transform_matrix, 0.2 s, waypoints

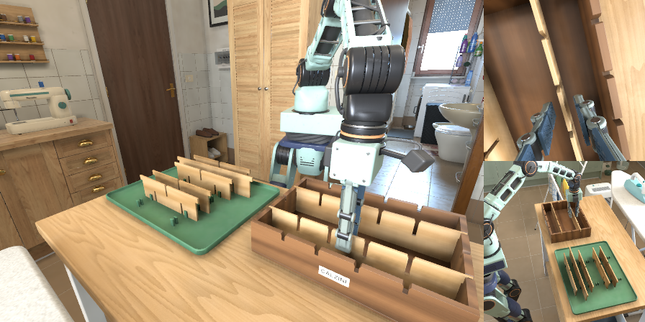R 628 201 75, 1 0 -100, 98 -19 1, 30. Base. Camera 1035 201 364, -83 -43 -36, -45 89 -4
matrix: 0.193 0.981 0.009 0.628 0.981 -0.193 0.003 0.201 0.004 0.008 -1.000 0.075; gripper: 0.030
base: 0.000 0.000 0.000

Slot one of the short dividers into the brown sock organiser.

matrix: 0.203 0.979 0.003 0.626 0.979 -0.203 0.000 0.198 0.000 0.003 -1.000 0.097
